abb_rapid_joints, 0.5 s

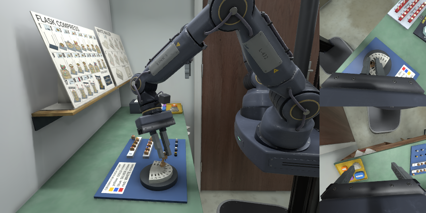R joints -9 10 5 97 -21 79 19, 410 -204 258, 0 0 -100, 0 100 0, 110. L joints 4 38 0 91 -42 79 -27, 436 333 87, -34 36 -87, 72 69 0, 14. Torso joints 475. Camera 325 804 368, 24 -93 -27, -97 -23 -5
T_ROB_R: MoveAbsJ [-9.2,10.3,5.2,96.6,-20.7,79.1,19.5], vmax, fine, tool0;
T_ROB_R: g_MoveTo 110.0;
T_ROB_L: MoveAbsJ [3.9,38.2,0.2,90.6,-42.0,78.5,-27.2], vmax, fine, tool0;
T_ROB_L: g_MoveTo 13.8;
Set_torso [474.6];

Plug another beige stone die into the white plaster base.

T_ROB_R: MoveAbsJ [-9.2,10.3,5.3,96.6,-20.7,79.1,19.5], vmax, fine, tool0;
T_ROB_L: MoveAbsJ [4.4,40.3,-0.2,91.1,-42.7,76.1,-26.0], vmax, fine, tool0;
T_ROB_L: g_MoveTo 0.0;
